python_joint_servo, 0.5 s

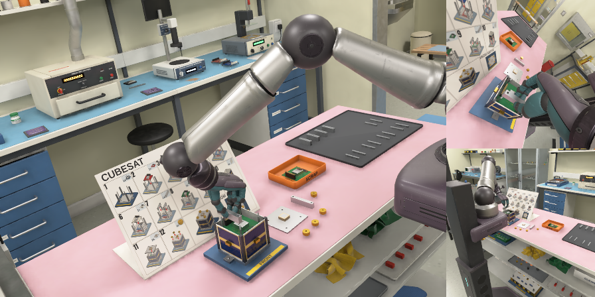R joints -44 63 3 64 -31 84 144, 497 306 1014, 0 -5 -100, 7 -100 5, 7, tips 15 35 124, 24 57 125, 6 57 126, -10 43 56, -22 42 51. Torso joints 851. Base. Camera -223 833 1585, 73 -55 -41, -64 -75 -14
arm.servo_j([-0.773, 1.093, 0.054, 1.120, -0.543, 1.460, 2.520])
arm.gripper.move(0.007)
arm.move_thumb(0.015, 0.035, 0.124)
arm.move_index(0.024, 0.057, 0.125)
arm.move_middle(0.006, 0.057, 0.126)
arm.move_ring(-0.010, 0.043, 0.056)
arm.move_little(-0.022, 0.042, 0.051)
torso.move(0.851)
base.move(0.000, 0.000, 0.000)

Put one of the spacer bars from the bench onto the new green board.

arm.servo_j([-0.782, 1.116, 0.048, 1.118, -0.553, 1.443, 2.520])
arm.gripper.move(0.000)
arm.move_thumb(0.017, 0.050, 0.119)
arm.move_index(0.023, 0.051, 0.123)
arm.move_middle(0.006, 0.050, 0.122)
arm.move_ring(-0.010, 0.044, 0.056)
arm.move_little(-0.021, 0.042, 0.051)
